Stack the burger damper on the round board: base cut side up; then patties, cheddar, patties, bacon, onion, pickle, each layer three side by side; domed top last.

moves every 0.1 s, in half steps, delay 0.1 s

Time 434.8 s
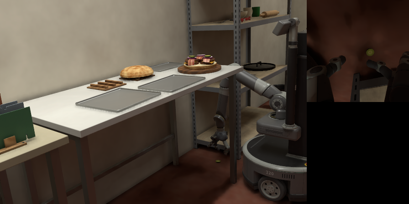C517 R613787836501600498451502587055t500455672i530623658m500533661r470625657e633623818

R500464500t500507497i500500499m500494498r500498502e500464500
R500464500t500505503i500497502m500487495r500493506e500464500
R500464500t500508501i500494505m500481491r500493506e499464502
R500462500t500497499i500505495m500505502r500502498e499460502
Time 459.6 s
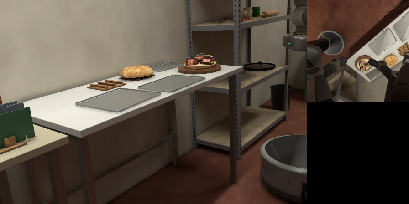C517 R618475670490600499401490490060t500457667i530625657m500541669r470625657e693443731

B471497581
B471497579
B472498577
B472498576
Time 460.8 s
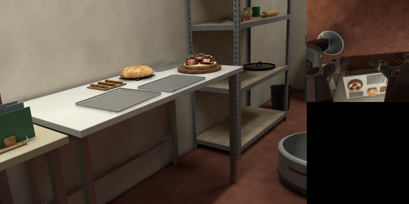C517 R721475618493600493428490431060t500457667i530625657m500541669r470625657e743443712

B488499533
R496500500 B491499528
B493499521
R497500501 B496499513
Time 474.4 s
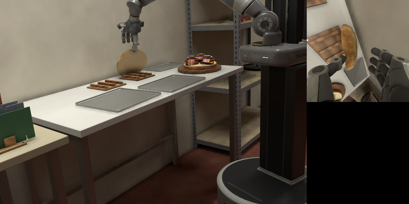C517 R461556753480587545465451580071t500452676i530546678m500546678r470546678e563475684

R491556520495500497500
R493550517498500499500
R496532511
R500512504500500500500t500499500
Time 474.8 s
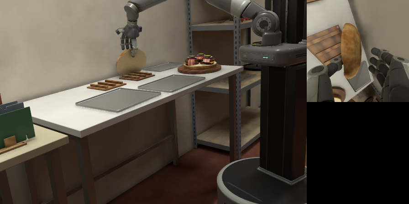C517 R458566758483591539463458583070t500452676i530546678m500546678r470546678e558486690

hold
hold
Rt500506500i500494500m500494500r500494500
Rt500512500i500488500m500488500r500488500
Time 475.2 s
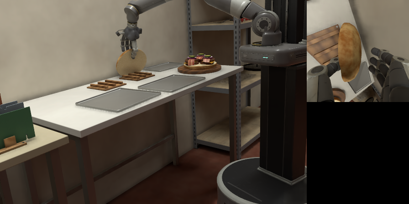C517 R458568758483591538463458583071t500451676i530546678m500546678r470546678e558487691

Rt500512500i500488500m500488500r500488500
Rt500512500i500488500m500488500r500488500
Rt500512500i500488500m500488500r500488500
Rt500512500i500488500m500488500r500488500
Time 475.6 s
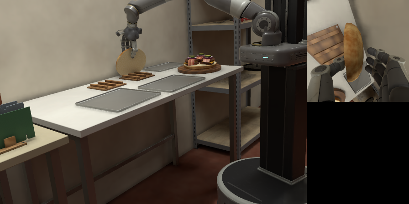C517 R458568758483591539463458583048t500462676i530534678m500534678r470534678e558486690

Rt500512500i500488500m500488500r500488500
Rt500512500i500494500m500494500r500495500
Rt500499499i500494499m500494499r500494499
Rt500504498i500497499m500496499r500497499
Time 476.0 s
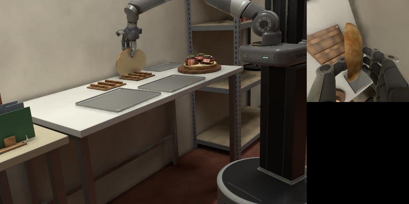C517 R458568758483591539463458583028t500472677i530522679m500523679r470523679e558486690

Rt500508497i500495498m500494498r500495498
Rt500511498i500495499r500495499
Rt500510498
hold
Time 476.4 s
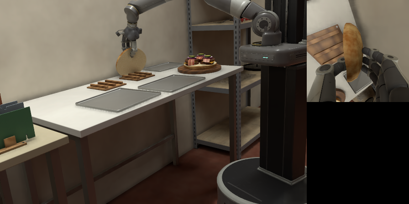C517 R458568758483591539463458583025t500472676i530519678m500521678r470521678e558486690

hold
R503484495505500503500
R507468488512500507500m500496499
R510456478524500511500e528436456
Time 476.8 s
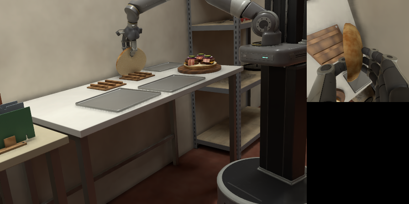C517 R459566758482589541464455581023t500474676i530519678m500521678r470520678e559485689

R512456470531500513500
R515462465533500514500t500507498
R516472461533500514500m500496499
R517480462533500514500
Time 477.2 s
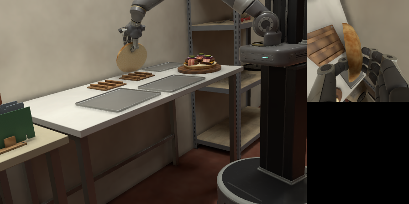C517 R461558752473575560469434569022t500474676i530518678m500520678r470519678e564471677

R517486462533502514500r500497499
R518490460533502514500i500497499
R518492460533502514500
R518494460533502514500e488522396
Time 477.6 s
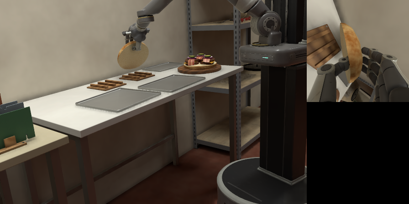C517 R465555743466556576477417551021t500475676i530518678m500520678r470519678e565466655

R518496460533502514500
R518496460535502515500
R516498461537500516500
R513498466533500514500
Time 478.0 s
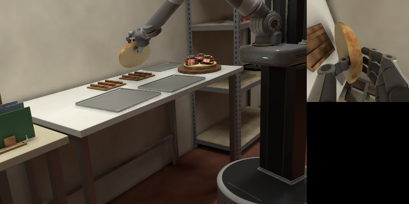C517 R469554735461531587487405529021t500475676i530517678m500519678r470518678e563472633

R512498475525502512500
R508498486516502509500
hold
R503498499
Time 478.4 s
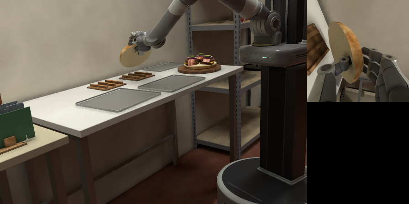C517 R471553730459515590494401514021t500475676i530517678m500519678r470518678e560482620

hold
hold
hold
hold
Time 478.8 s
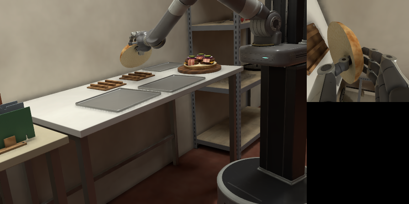C517 R471553730460515590494401514021t500475676i530517678m500519678r470518678e560482620

hold
R500498500
R502490501
R506476501
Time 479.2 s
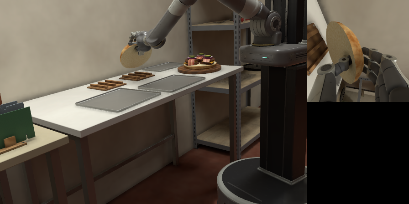C517 R471553730460515590494401514021t500475676i530517678m500519678r470518678e560482620

R514458503502502501500
R527444506502506501500
R540442511503510499500
R553448516503512499500
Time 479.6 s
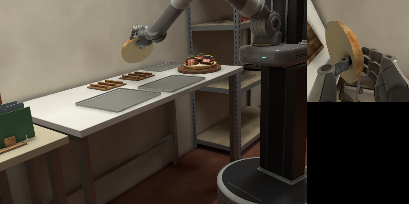C517 R475544731462514592495401513021t500475676i530517678m500519678r470518678e564476620

R563462518502514501500
R571478520502516501500
R573490521502516501500
R575496522503518502500
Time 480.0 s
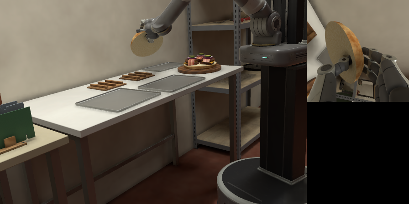C517 R490537735472514595496401513021t500475676i530517678m500519678r470518678e571469621

R577498523503518502500
R575498522503518499500
R576498525503518499500
R574498524502518501500
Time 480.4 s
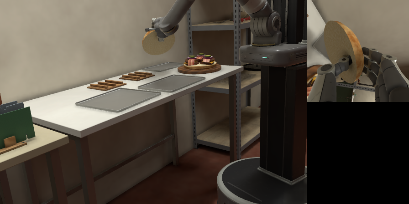C517 R507536741485512598498401512021t500475676i530517678m500519678r470518678e574466620

R577498523502518501500
R577498523503518499500m500497499
R575500522503516499500
R573500521503516499500
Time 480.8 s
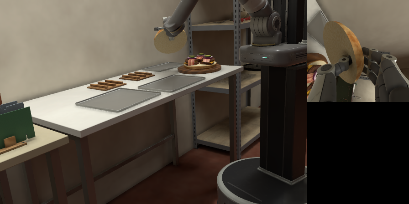C517 R524536746497511599500401511020t500475676i530517678m500519678r470518678e576464621

R575498522504518500500
R577498523503518502500
R574498524502518501500
R576498525501518498500
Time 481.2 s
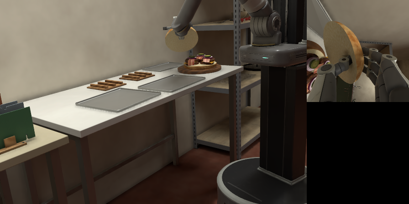C517 R541536751510510599502400510020t500475676i530517678m500519678r470518678e576463622

R577498523503518499500
R577498523503518499500
R570506522503516499500
R561518519503514499500
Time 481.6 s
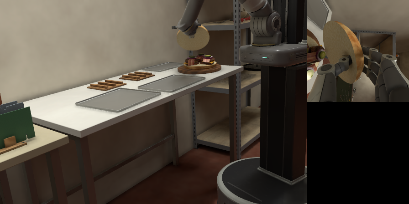C517 R558536756523509597502400509020t500475676i530517678m500519678r470518678e576462625

R545528514503510499500
R524530507500506500500
R511524502e482510511
R504510500e492504507
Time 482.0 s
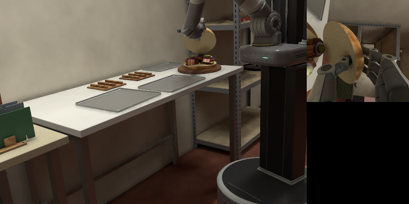C517 R567542759529508595502400508020t500475676i530517678m500519678r470518678e571466627

Re498502503
hold
R500498500
hold
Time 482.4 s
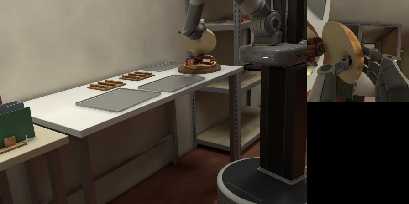C517 R567543759529509595502400508020t500475676i530517678m500519678r470518678e570466628

hold
R500498500503500499500
hold
R501498505
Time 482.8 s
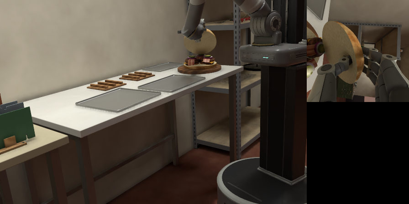C517 R567543759529508595502400508020t500475676i530517678m500519678r470518678e570467628

R505496515
R508498523
R508506526
R505516515
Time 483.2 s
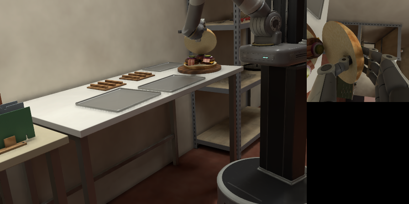C517 R568543763529508595502400508020t500475676i530517678m500519678r470518678e568467629

R500522500
R496522486
R494518478
R493518475
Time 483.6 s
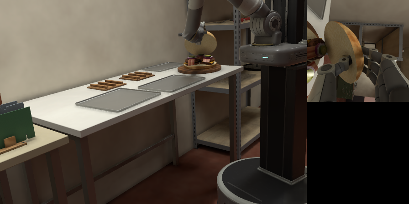C517 R568548762529508595502400507020t500475676i530517678m500519678r470518678e565471630

R492520477t500506498
R494520478m500497499
R493520480499500502500
R495520481497500501500
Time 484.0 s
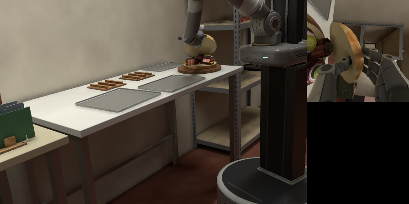C517 R566553757529508595502400507020t500476676i530517678m500519678r470518678e563473628

R496520484497502501500
R497516489
R499506495
hold
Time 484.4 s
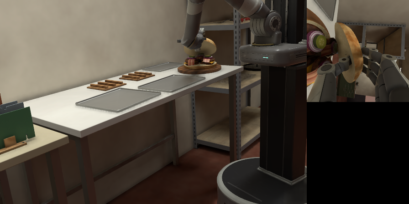C517 R565557754529509595503400509019t500476676i530516678m500518678r470518678e562475627

hold
hold
hold
hold
R500508496497498501500
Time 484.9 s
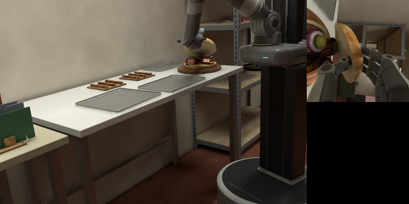C517 R565557754529509595503400509019t500476676i530516678m500518678r470518678e563475626

R498516492495498501500
R495522488492500502500
R496526486490500501500
R497528489489500503500
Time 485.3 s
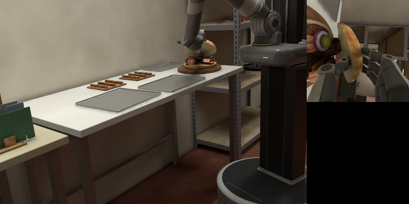C517 R565560752529513595504401513019t500476676i530516678m500518678r470517678e563474627

R496528491489500503500
R497530494488500505500
R499530495488500505500
R499526497488500505500
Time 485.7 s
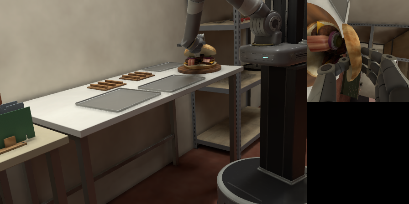C517 R564567750528521594506402520019t500476676i530516678m500518678r470517677e563473629

R500524500486500504500
R500522500489500503500
R502518501492500502500
R500510500
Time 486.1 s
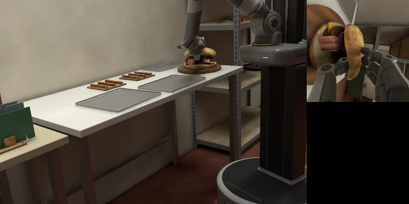C517 R564572749528530591509404528018t500476676i530516677m500517677r470517677e564471632

hold
hold
hold
R501500503t500503499i500501500m500501500r500501500
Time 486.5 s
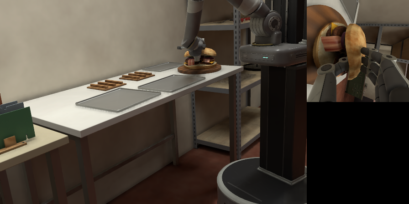C517 R564574749528531591509405530018t500476676i530516677m500517677r470517677e564471632

Rt500493500i500512501m500511501r500511501
Rt500483500i500520501m500521501r500521501
Rt500480500i500521501m500521501r500521501
Rt500482500i500518500m500517500r500517500
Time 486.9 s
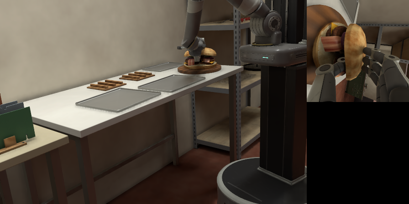C517 R564574750528531591509405530035t500469676i530526678m500527678r470527678e563471633

Rt500487500
Rt500491499i500505500m500504500
Rt500495499
Rt500502500
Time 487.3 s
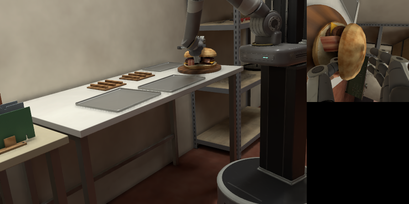C517 R564574750528531591509405530070t500451676i530543678m500543678r470543678e564471633

Rt500505500
hold
hold
Rt500502500
R501506498t500502500
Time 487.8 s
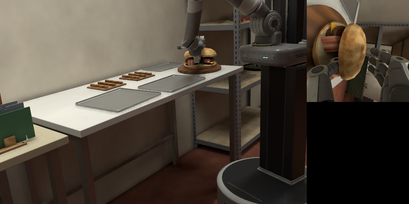C517 R564574750528531591509405530067t500453676i530543678m500544678r470544678e564471633

R500516496
R496518486
R490510473
R488504461
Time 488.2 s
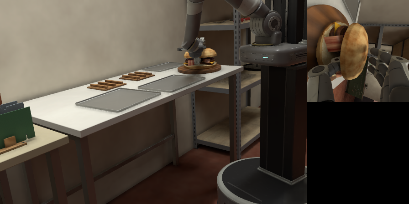C517 R564576748528531591509405530066t500454676i530543678m500544678r470544678e562473632

R488502456
R488498456
R486492453
R485476450
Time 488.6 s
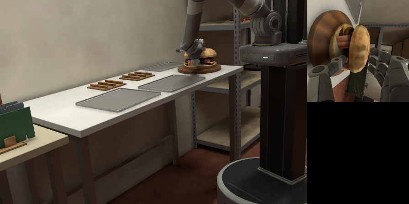C517 R561577739527531591510405530066t500454676i530543678m500544678r470544678e565472628

R485452450e551452495
R487434454e564442500
R486426455
R488434461
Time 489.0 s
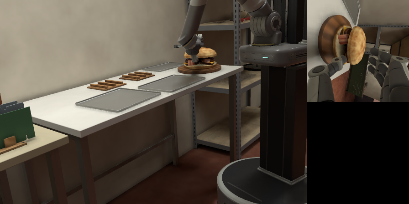C517 R558567728527532591510405530066t500454676i530543678m500544678r470544678e576462626

R490448469
R494466483
R497486494
hold
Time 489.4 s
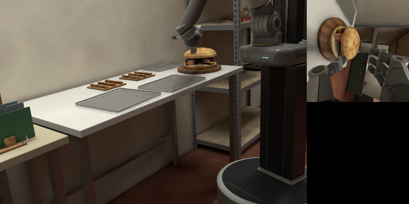C517 R556556721527532591510405531066t500454676i530543678m500544678r470544678e587454626

hold
hold
hold
hold
R500482496492500502500t500491500i500508500m500508500r500508500
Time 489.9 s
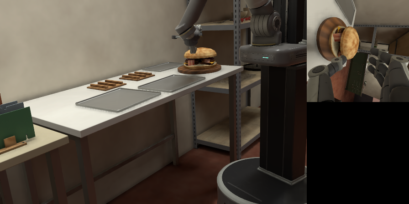C517 R555555721528532591509405530066t500454676i530543678m500544678r470544678e586455625

R498462492484500504500t500483500i500517500m500517500r500516500
R499444490478500506500r500515500e585448549
R497434489475500507500
R495428488474500508500
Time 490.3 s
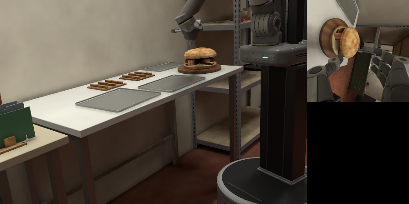C517 R555548719526542587512409540092t500442676i530557679m500557679r470557678e599447632

R497426489473500507500
R497428489473502507500
R496438491477502508500
R497452494484502504500
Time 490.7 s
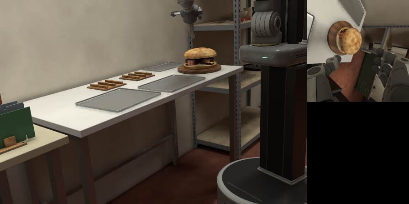C517 R554532716523561576518421558099t500438676i530560678m500560678r470560678e622438652

R499474495492500502500
hold
hold
R499500502501502498500
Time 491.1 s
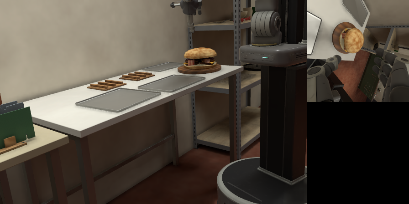C517 R554526715521568570520427565099t500438676i530560678m500560678r470560678e629438659

hold
R500500500500500500500
hold
hold
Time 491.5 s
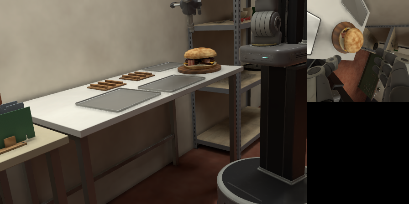C517 R554526715521568570520426565099t500438676i530560678m500560678r470560678e628438659

hold
hold
hold
hold
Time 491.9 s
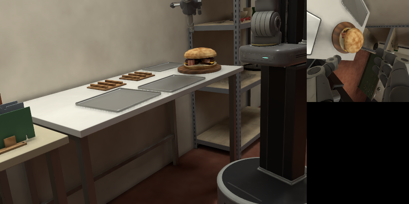C517 R554526715521568571520426565099t500438676i530560678m500560678r470560678e628438659

hold
hold
hold
hold
